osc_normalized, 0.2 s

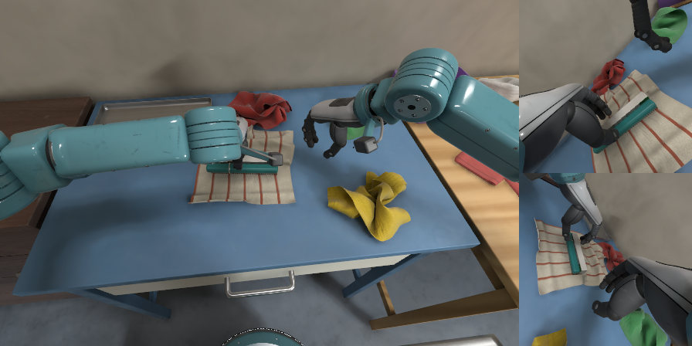R 505 -168 879, 0 0 -100, 84 54 0, 27, tips 16 27 123, 21 67 124, 4 71 124. L 525 2 844, 8 -1 -100, -99 11 -8, 30, tips 15 -25 124, 21 -69 125, 4 -71 125. Base. Head -6 54. Camera 179 -7 1261, 58 -6 -81, -10 -99 0

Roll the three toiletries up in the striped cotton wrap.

[-0.052, 0.050, -0.019, 0.013, -0.007, 0.204, 0.32, -0.005, -0.072, 0.015, 0.000, 0.053, 0.014, 0.000, 0.027, 0.011, -0.057, 0.107, 0.014, -0.001, 0.015, -0.006, 0.66, 0.007, -0.085, -0.021, -0.006, 0.052, -0.016, 0.000, 0.030, -0.006, 0.000, 0.000, 0.000, 0.000, 0.000]
